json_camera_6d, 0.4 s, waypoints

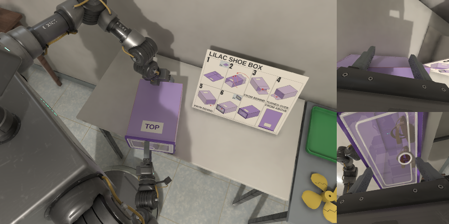R -86 157 1011, -2 -89 47, 1 46 89, 101. L -23 -150 1122, 32 13 94, 94 10 -33, 80. Base. Camera 1798, -1 -47 -88
{"right": {"position": [-0.086, 0.157, 1.011], "rotation": [1.000, -0.020, -0.005, 0.014, 0.465, 0.885], "gripper": 0.101}, "left": {"position": [-0.023, -0.150, 1.122], "rotation": [0.143, -0.985, 0.093, 0.938, 0.105, -0.330], "gripper": 0.080}, "base": [0.000, 0.000, 0.000]}

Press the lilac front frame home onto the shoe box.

{"right": {"position": [-0.080, 0.122, 1.036], "rotation": [0.994, 0.093, -0.055, 0.005, 0.470, 0.883], "gripper": 0.101}, "left": {"position": [0.023, -0.167, 1.144], "rotation": [0.258, -0.962, 0.085, 0.899, 0.207, -0.385], "gripper": 0.080}, "base": [0.000, 0.000, 0.000]}
